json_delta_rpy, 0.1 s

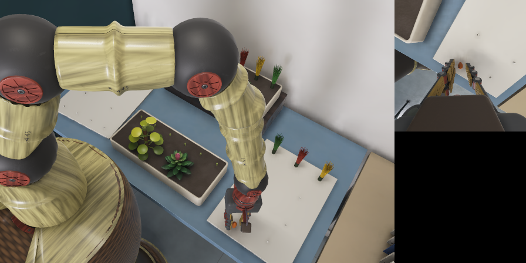R 340 -335 49, -1 1 -100, 61 -79 -1, 29. Base. Camera -54 -436 1053, 48 32 -82, 58 -81 3

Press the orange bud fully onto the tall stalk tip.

{"arm": {"position": {"x": -0.5, "y": 0.2, "z": -2.8}}}
